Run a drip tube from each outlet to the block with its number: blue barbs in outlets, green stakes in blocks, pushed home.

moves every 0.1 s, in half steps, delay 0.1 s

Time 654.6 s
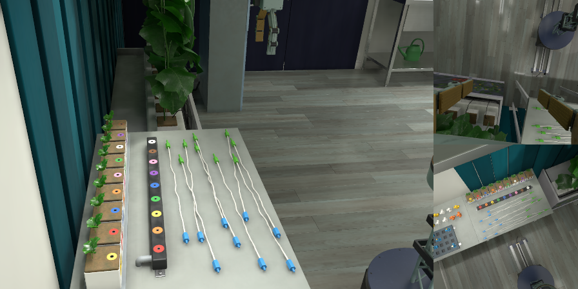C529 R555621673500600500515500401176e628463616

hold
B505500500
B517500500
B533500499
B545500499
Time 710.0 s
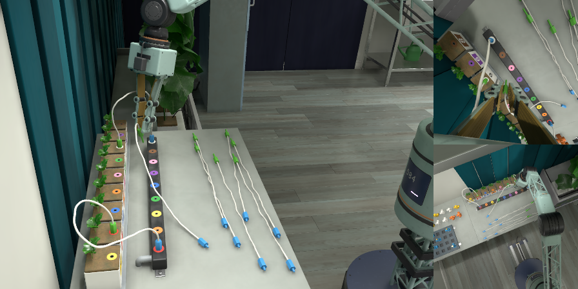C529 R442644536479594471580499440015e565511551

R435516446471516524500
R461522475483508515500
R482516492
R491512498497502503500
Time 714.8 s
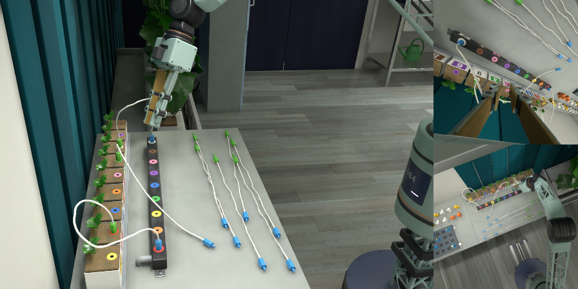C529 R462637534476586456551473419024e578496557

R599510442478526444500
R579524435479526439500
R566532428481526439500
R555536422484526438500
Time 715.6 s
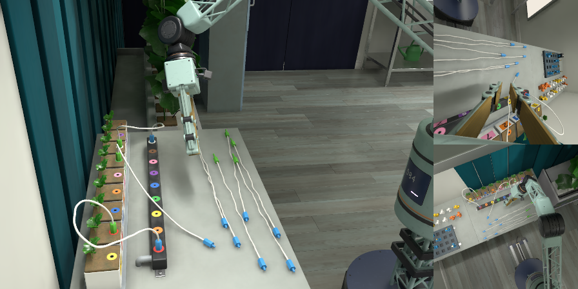C529 R488648503523577440478444420024e563513548

R519552402502518435500
R511554402507516438500
R504554402512516441500
R497554408514514449500
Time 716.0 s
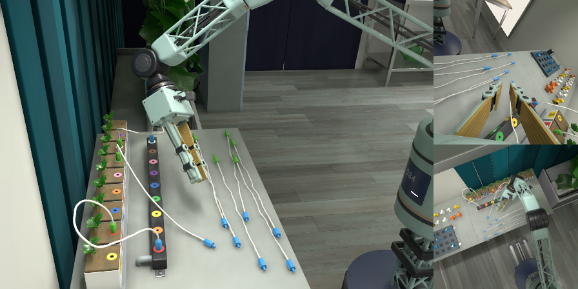C529 R490658483547566441448467421024e549538536

R490556418516510457500
R485556425517510461500
R487560433515508469500
R493564446511506477500
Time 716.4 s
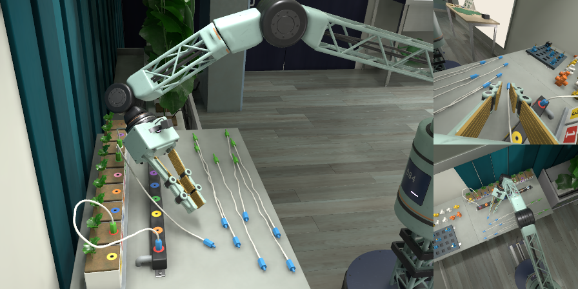C529 R487669467561559447438494422024e541566523

R498548466505504486500
R500530484500504494500
hold
R500506500
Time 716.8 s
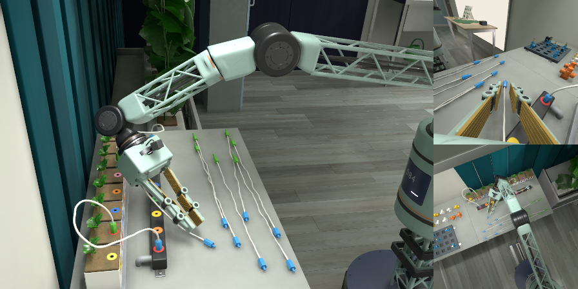C529 R487676463564556448437500423024e539578520

hold
hold
R516502490
R532504478
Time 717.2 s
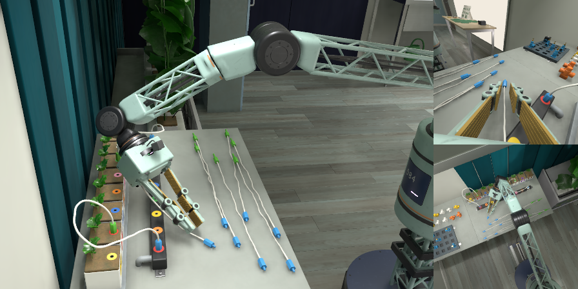C529 R488677462564556447436500423024e539576520

R537510474
R530520478
R519528485
R512530489
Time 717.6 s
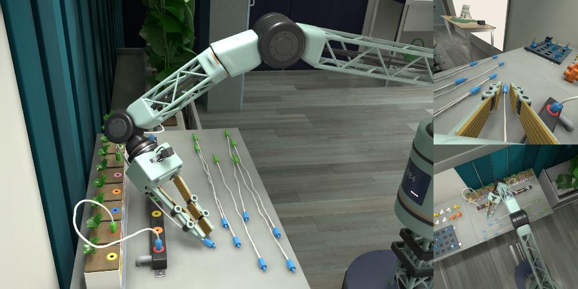C529 R495680457563556447436499423024e540571517

R503520497
R502508500
R500500500502500500490
R500500500502500500476
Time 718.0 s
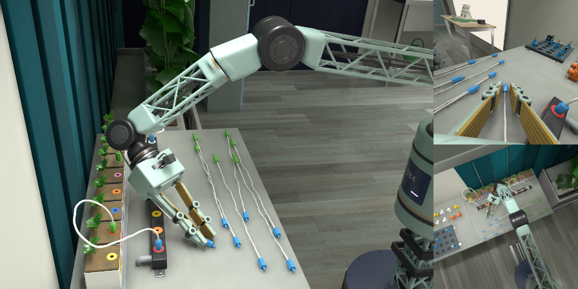C529 R495683457564556447436500423024e540573516

R500500500500500500500
hold
hold
hold
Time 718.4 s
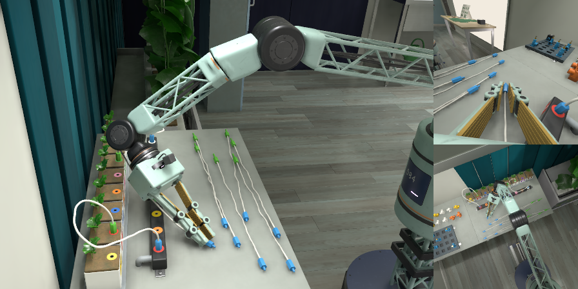C529 R495683457564556447436500423014e540573516

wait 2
R499488502502500501500
R497474505506500507500
R493464512515498519500
R486462518524496531500
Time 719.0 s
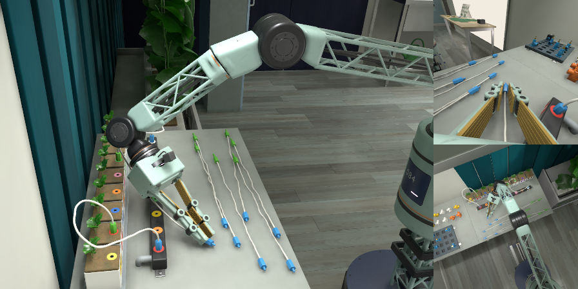C529 R495680457562559448436500423014e542564516

R480464528533494541500
R476468537538494546500
R473470542541494549500
R470470547542492553500
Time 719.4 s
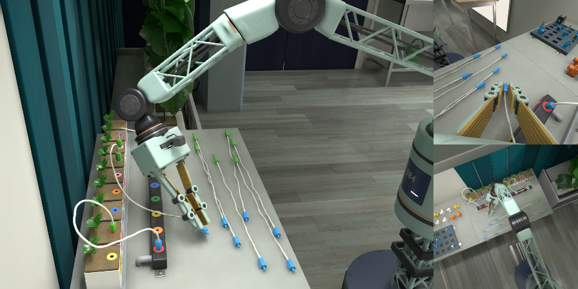C529 R491674463547579461437499422014e549543513

R469468549545492555500
R469466551545494557500
R469468547543494555500
R469472543540494552500
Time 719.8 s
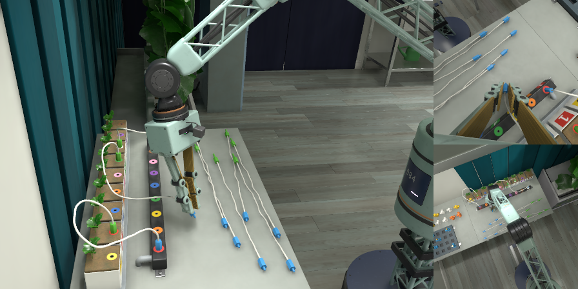C529 R484667474511599490441499419014e569511506

R470476538534494547500
R471480534531496540500
R472484528525496533500
R471490526522498530500
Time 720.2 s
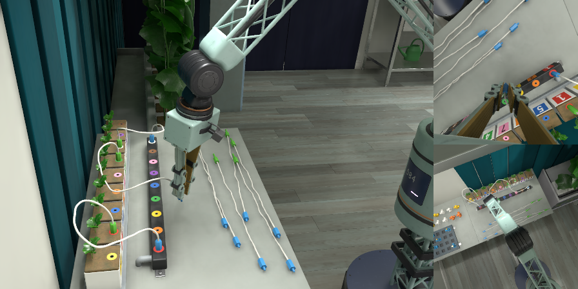C529 R479662482481598511444498417014e579501500

R469494524520498530500
R468502518519498528500
R462512514519498526500
R462516514517498527500
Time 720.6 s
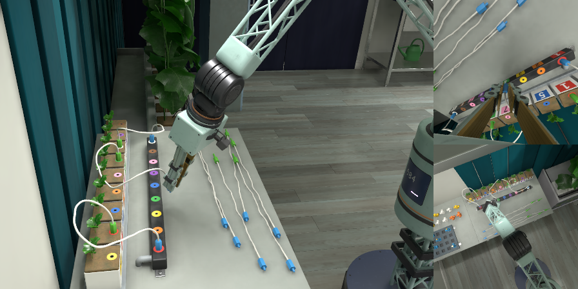C529 R473661487465591521446499416014e580500497

R465518507514498523500
R471522501508498515500
R479522499504500507500
R488512501
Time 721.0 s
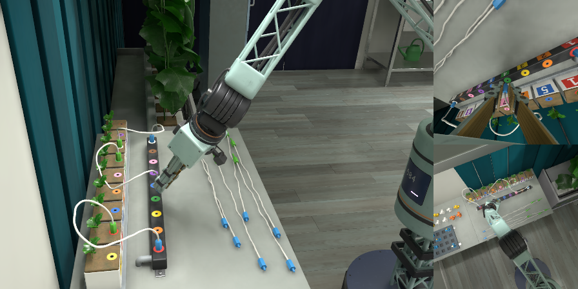C529 R466666489453583528447499415014e578505493

hold
hold
hold
R500508500
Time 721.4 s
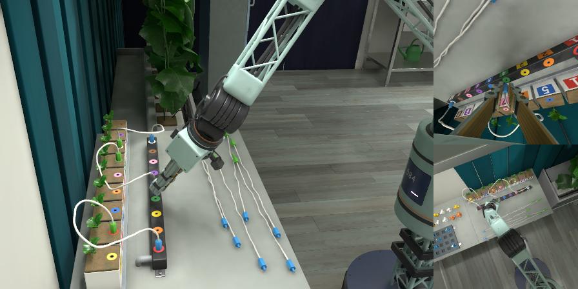C529 R465667489451583529447499415014e577507492

R500518500
R498522500
R500520500
R501520498501498498500
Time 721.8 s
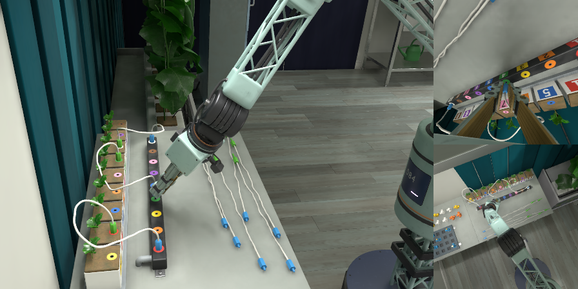C529 R465670489452582529447499415015e575509492

R501528498501498496500
R502534500499500494500
R502536500496500493500
R502540500
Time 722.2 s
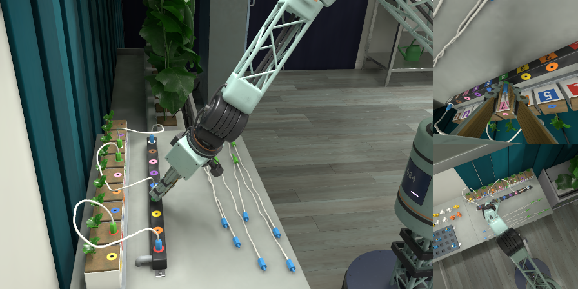C529 R465672489452582530447500415014e574511491

R502534500
hold
hold
R500522500497500495500
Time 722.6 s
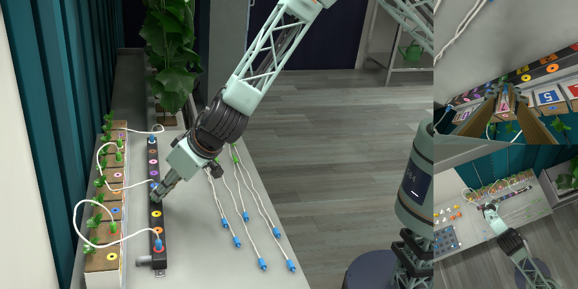C529 R465673489452582530447500415015e574511491

R500512500498500499500
R500504500500500500500
R500500500
hold
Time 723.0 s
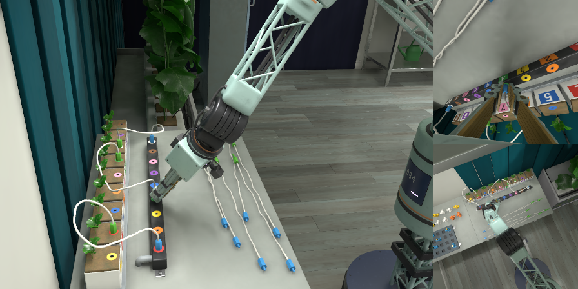C529 R465673489452582530447500415015e574511491

hold
R500500500500500500510
R500500500500500500509
hold
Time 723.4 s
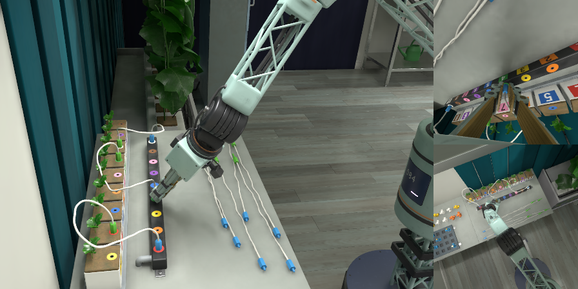C529 R465673489452583530447500415015e574511491

hold
hold
hold
R505490497
R516474492500498500500
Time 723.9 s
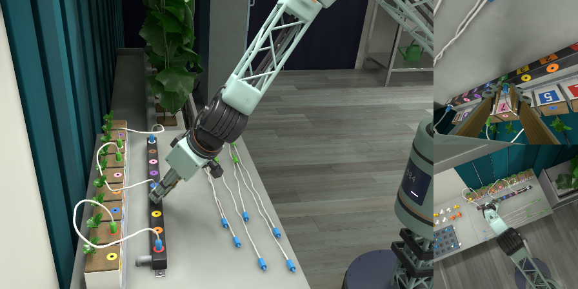C529 R465672488452583530447500415024e575510491

R531446484508488498500
R547420480519474495500
R559406487531462490500
R559408506538456486500
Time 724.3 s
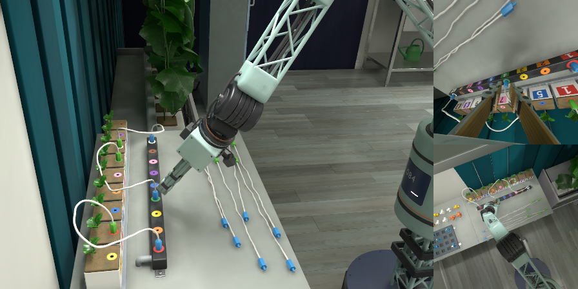C529 R474657485449580531463512408024e585498490

R548432533543456483500
R536460563548460478500
R523488583549464473500
R515508591548466471500
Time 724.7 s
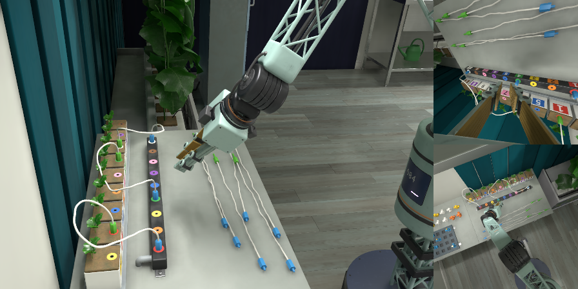C529 R482648494448577538492540409024e592490492

R510518590548466469500
R510524590548466467500
R510528590547468466500
R511530586547470466500
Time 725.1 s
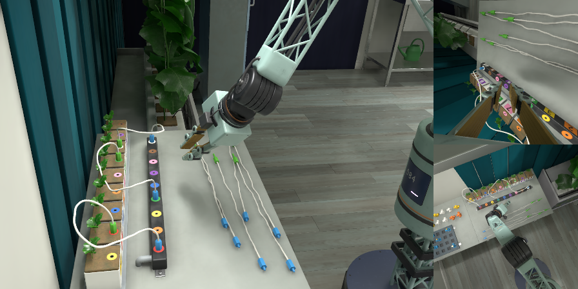C529 R485652515454573551530567432024e587494496

R511530584547470464500
R509530586544470460500
R509530586541470459500
R511532586541472459500
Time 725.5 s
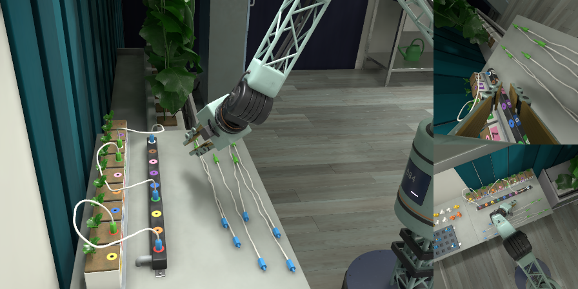C529 R487657530460568561559570460024e581499498

R511532584541472457500
R510532582540474455500
R511530584538476453500
R511532584535476452500
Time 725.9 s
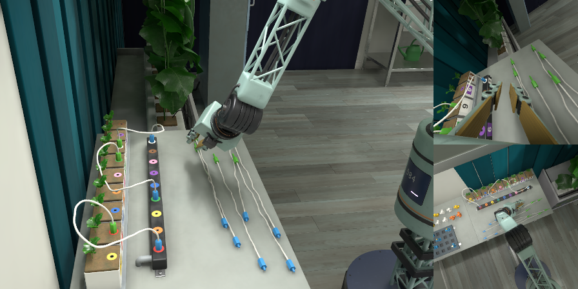C529 R489665550469561573587550496024e571510504

R509530584535476450500
R509532584533478450500
R505534579530482453500
R504538573525486461500
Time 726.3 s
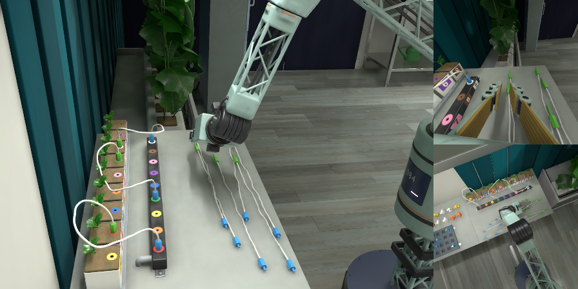C529 R491670565476554580597518517024e564517508

R500534556518490473500
R498522532509496487500
R499510513
hold
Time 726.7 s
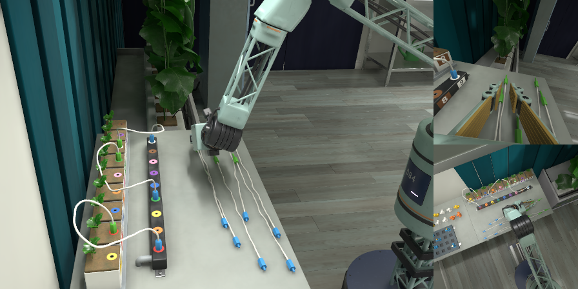C529 R491676575480550584597499523024e557527513

hold
hold
R495500528
R487504557
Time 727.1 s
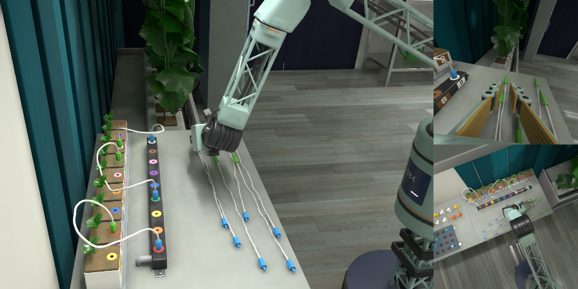C529 R491676577480550585597500523024e557527515

R483514572
R485524562
R490528542
R495530522
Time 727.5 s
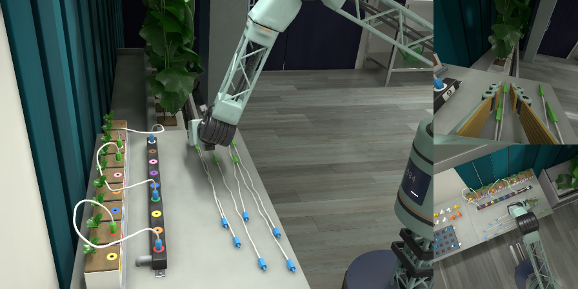C529 R488680590481550584597499522024e554531524

R499518504
hold
hold
R500500500498500500476
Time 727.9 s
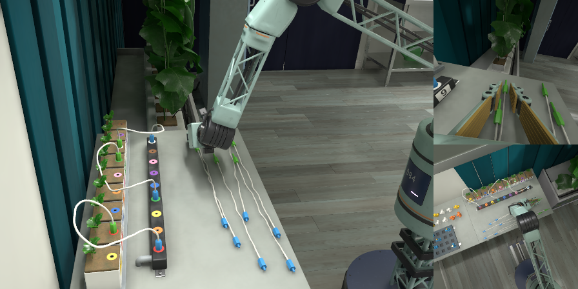C529 R488683591480550585597500523024e553533524

hold
hold
hold
hold
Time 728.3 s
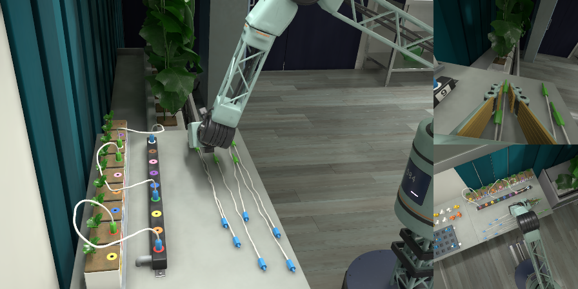C529 R488683591480550584597500523015e553532525

hold
hold
hold
R498486499496502499500
R495472497489506499500
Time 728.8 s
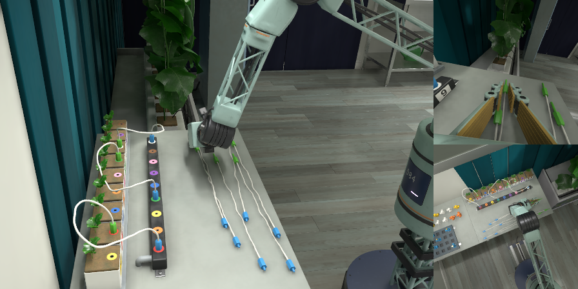C529 R488683591480550584597500523015e553532525

R486462495474516496500
R477460491461524493500
R468462489453528493500
R462466487451528496500
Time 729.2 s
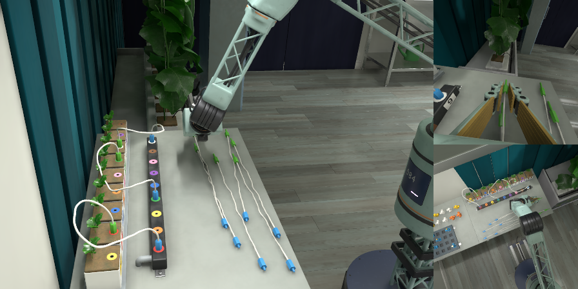C529 R485676590490562578599500513015e557524529

R458470488451526500500
R455470485449526502500
R455468485448528507500
R452468483447530509500
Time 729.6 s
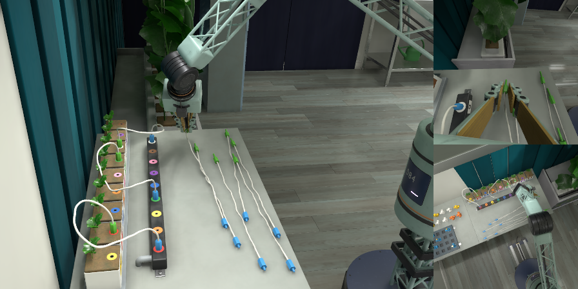C529 R477669586504584553600499493015e560518541

R451468484443532512500
R448464480442532515500
R441460480441532519500
R432452476442534525500
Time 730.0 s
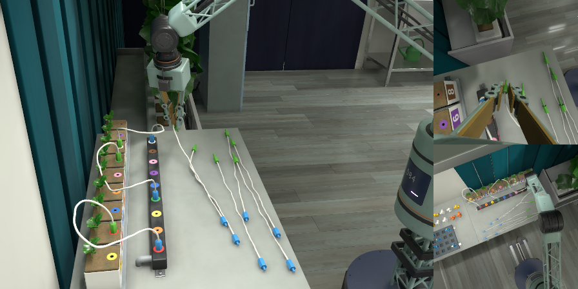C529 R466661582506599514595499467015e562517559

R421448474443534527500
R405440468448532530500
R390444466452530531500
R381462462456528532500
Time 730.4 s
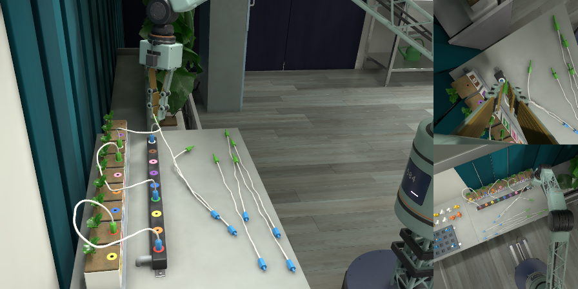C529 R448650576488597480584499446015e563518571

R384490465460526531500
R416516476471518524500
R448524488484510517500
R476520496
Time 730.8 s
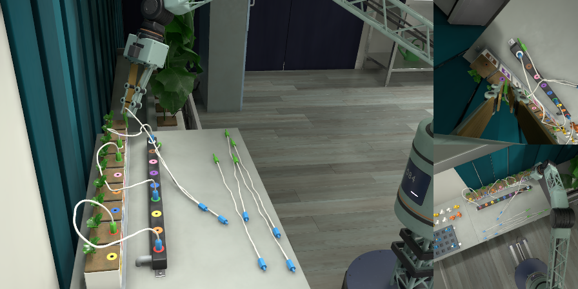C529 R430648570471588463576498435015e559526575

R490512500
R498504500500502502500
hold
hold
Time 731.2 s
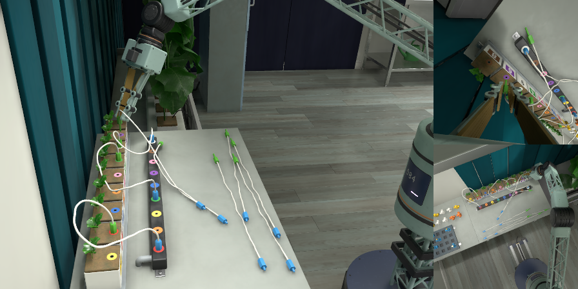C529 R426651569466586461575499434015e559528576

hold
hold
R500510500
R500520500
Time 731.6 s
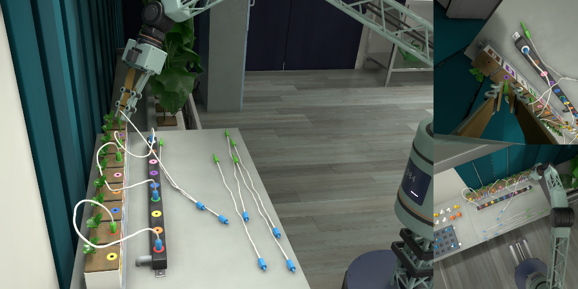C529 R426651569466586462575500434015e558528576

R500522500
R500520502
R500524502
R500534500
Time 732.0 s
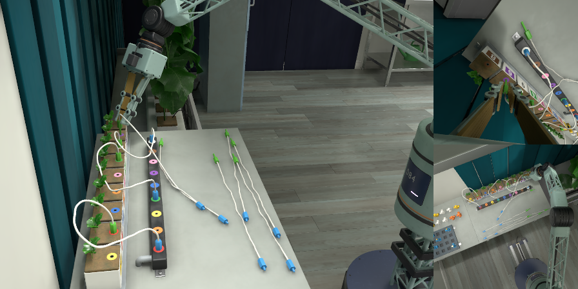C529 R426655569466586461575499434015e557531576

R500538500
R500536500502500500500
R500536500504500499500
R500532500505502497500
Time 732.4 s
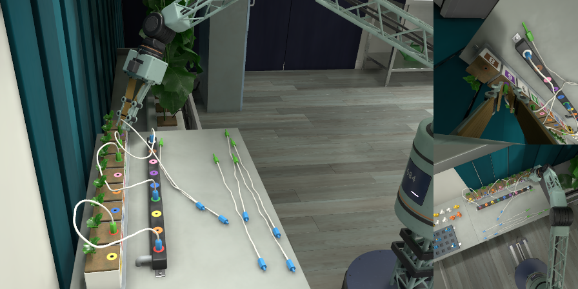C529 R426660569466586461575500434015e556533576

hold
hold
R500512500501500498500
R500504500500500500500
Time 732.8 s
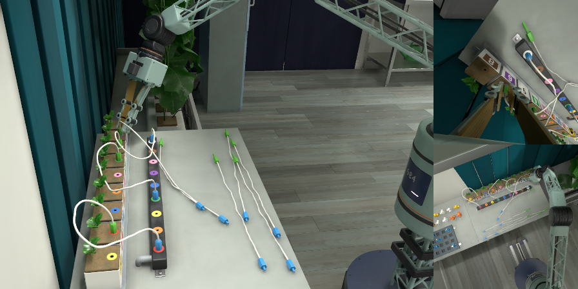C529 R426662569466586462575500434015e556533576

hold
R500502500
hold
R500502500500500500500
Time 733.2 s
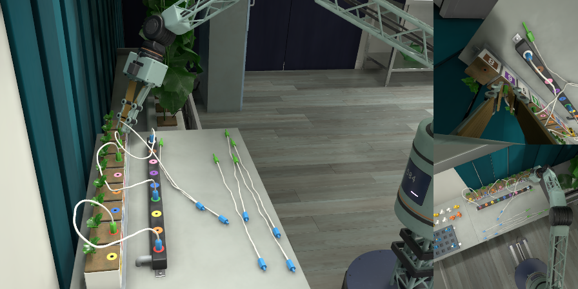C529 R426662569466586462575500434015e556533576

hold
R500502502500500500510
R500502500500500500509
hold
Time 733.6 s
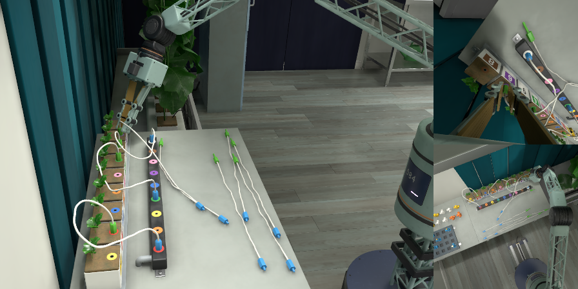C529 R426662569466586462575500434019e556533576

R500500500
R500496502
R506486507
R516468515501502498500
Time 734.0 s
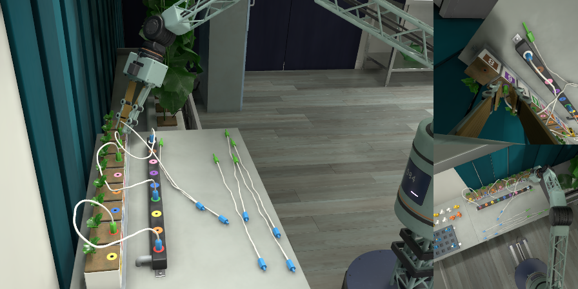C529 R426662570466586461575500434024e556532577

R533436527505508495500
R550410533510514491500
R574400531513518486500
R590408521516522482500
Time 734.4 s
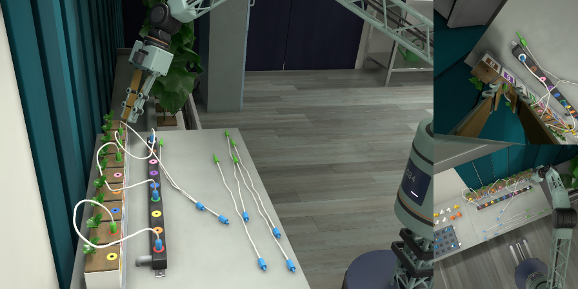C529 R434647575466588468570501428024e566515575

R606428496517524477500
R614446471518526475500
R605476449517528471500
R589498436518532467500
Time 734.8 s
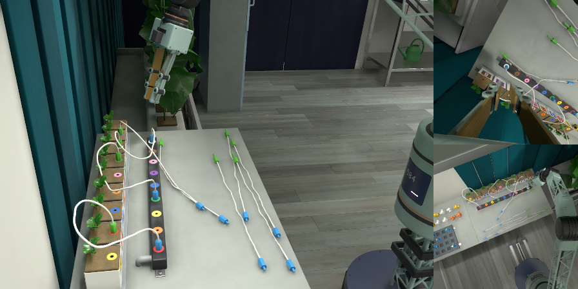C529 R454634574471594480557500418024e578497568

R575514428517534463500
R565520422516538459500
R557526416515542455500
R549534409513546451500
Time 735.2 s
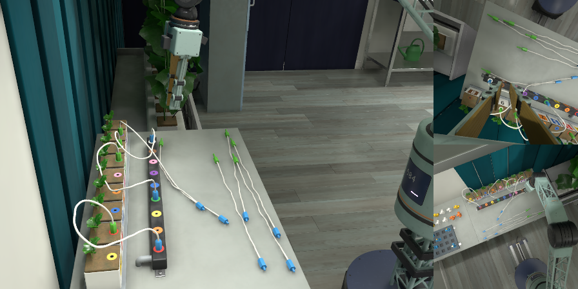C529 R470635560489599496535500406024e581492553

R545536406508546451500
R542542403504546450500
R539544401500546451500
R535546401496548450500
